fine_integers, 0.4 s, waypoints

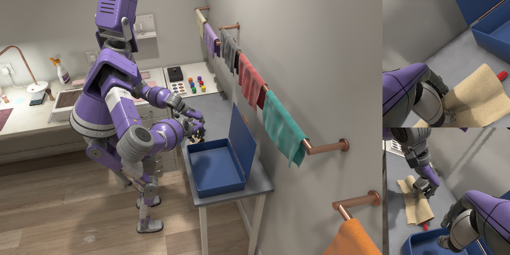R 349 -179 854, 9 11 -99, 66 74 14, 16, tips 15 31 124, 21 62 125, 4 63 125, -13 63 122. L 383 4 756, 0 0 -100, -100 -1 0, 23, tips 15 -27 124, 21 -65 125, 4 -65 125, -13 -60 122. Base. Camera 232 -1137 1757, 8 75 -65, 99 -16 -6
34913,-17868,85424,10937,28842,2041,1594,1475,3149,12439,2076,6231,12546,420,6256,12516,-1252,6303,12182,38297,447,75622,22269,-22155,-4,2341,1474,-2655,12443,2112,-6499,12524,416,-6491,12477,-1281,-5999,12168,0,0,0

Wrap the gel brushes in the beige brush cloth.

34947,-17763,85422,10938,28844,2039,1633,1473,3166,12436,2074,6232,12548,419,6262,12513,-1251,6308,12179,39182,2666,78324,22265,-22153,-23,2200,1474,-2731,12429,2109,-6364,12481,414,-6476,12472,-1280,-5972,12161,2,-10,0
